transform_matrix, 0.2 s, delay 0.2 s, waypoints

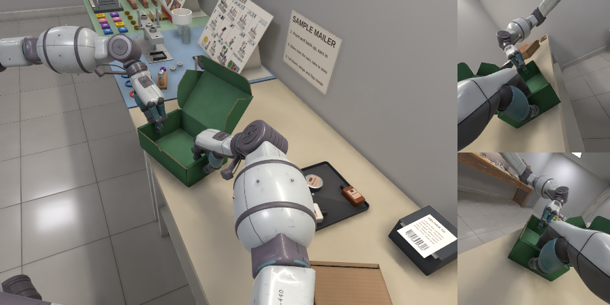R 698 -110 51, 1 26 -97, -2 97 26, 0, tips 21 52 152, 24 79 154, 9 54 84. L 697 131 47, 2 -22 -98, 0 98 -22, 0, tips 22 -52 152, 24 -75 154, 9 -57 79. Base. Camera 285 -591 690, 53 51 -68, 73 -69 6
right matrix: -1.000 -0.021 0.013 0.698 -0.017 0.966 0.256 -0.110 -0.018 0.256 -0.966 0.051; gripper: 0.000; thumb: 0.021 0.052 0.152; index: 0.024 0.079 0.154; middle: 0.009 0.054 0.084
left matrix: -1.000 -0.002 0.017 0.697 -0.006 0.975 -0.221 0.131 -0.016 -0.221 -0.975 0.047; gripper: 0.000; thumb: 0.022 -0.052 0.152; index: 0.024 -0.075 0.154; middle: 0.009 -0.057 0.079
base: 0.000 0.000 0.000

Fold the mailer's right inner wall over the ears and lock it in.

right matrix: -1.000 -0.022 0.006 0.700 -0.020 0.965 0.261 -0.110 -0.011 0.260 -0.965 0.050; thumb: 0.026 0.085 0.136; index: 0.029 0.051 0.143; middle: 0.009 0.056 0.079
left matrix: -1.000 -0.002 0.008 0.698 -0.004 0.975 -0.220 0.132 -0.007 -0.220 -0.975 0.033; thumb: 0.026 -0.081 0.138; index: 0.030 -0.045 0.141; middle: 0.009 -0.056 0.080
base: -0.001 0.000 0.000
